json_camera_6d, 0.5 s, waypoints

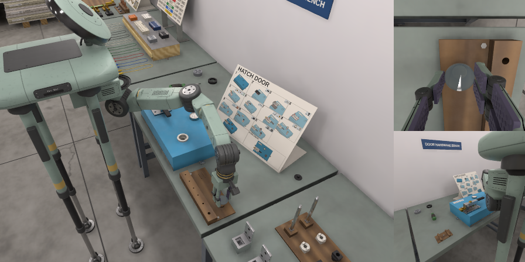R 101 261 1176, 0 74 67, -89 30 -33, 41. Base. Camera 1042, 0 -74 -67
{"arm": {"position": [0.101, 0.261, 1.176], "rotation": [0.446, 0.596, -0.667, -0.895, 0.300, -0.330], "gripper": 0.041}, "base": [0.000, 0.000, 0.000]}

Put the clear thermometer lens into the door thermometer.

{"arm": {"position": [0.096, 0.225, 1.169], "rotation": [0.454, 0.594, -0.664, -0.891, 0.304, -0.336], "gripper": 0.035}, "base": [0.000, 0.000, 0.000]}
